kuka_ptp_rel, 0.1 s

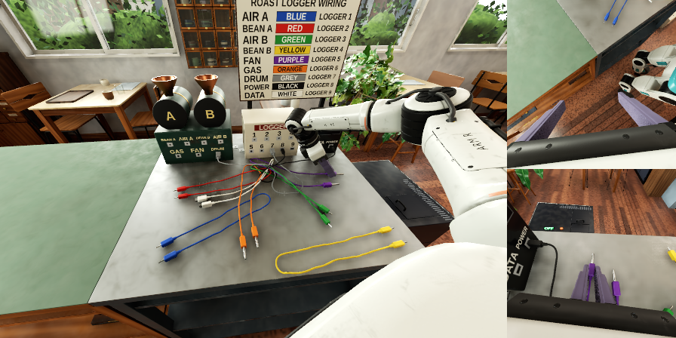R joints 98 52 -121 72 -102 98 140, 449 -547 858, -32 -53 -79, -86 51 0, 14. L joints 94 97 -68 121 -70 98 -22, 327 393 1021, 16 -20 -97, -77 -64 0, 128. Torso joints 324. Base. Head -29 40. Camera 144 -41 1303, 67 -37 -64, -49 -87 0

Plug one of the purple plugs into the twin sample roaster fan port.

R: PTP_REL {A1 1.57, A2 0.16, A3 0.33, A4 1.10, A5 0.01, A6 1.60, A7 -0.30}
R: GRIP(0.0)
L: PTP_REL {A1 -0.01, A2 0.12, A3 -0.03, A4 0.01, A5 0.02, A6 -0.04, A7 -0.11}
